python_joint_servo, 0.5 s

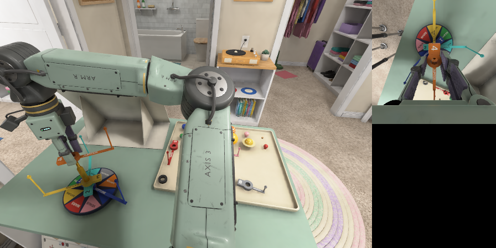R joints 18 115 -77 101 -63 97 -20, 589 286 180, 0 0 -100, 95 31 0, 31. Torso joints 540. Base. Camera 242 -6 533, 79 -6 -61, -7 -100 0
arm.servo_j([0.316, 1.999, -1.337, 1.768, -1.101, 1.695, -0.348])
arm.gripper.move(0.031)
torso.move(0.540)
base.move(0.000, 0.000, 0.000)

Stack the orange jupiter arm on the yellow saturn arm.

arm.servo_j([0.321, 1.962, -1.379, 1.817, -1.143, 1.647, -0.331])
arm.gripper.move(0.027)
